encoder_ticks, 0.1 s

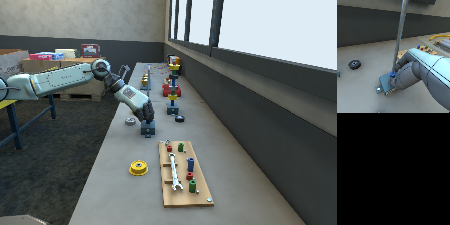R joints -18 9 94 -27 -66 80, 675 122 63, 36 30 -88, 64 -76 0, 3, tips 20 40 148, 21 72 150, 8 54 76, -14 51 67. Torso joints 678. Camera 621 -691 394, 16 92 -35, 99 -16 5
1843,2150,3118,1739,1294,2960,3,20,40,148,21,72,150,8,54,76,-14,51,67,678

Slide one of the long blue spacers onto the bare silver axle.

1843,2149,3116,1738,1295,2961,0,20,41,148,21,71,149,8,54,76,-14,52,67,678
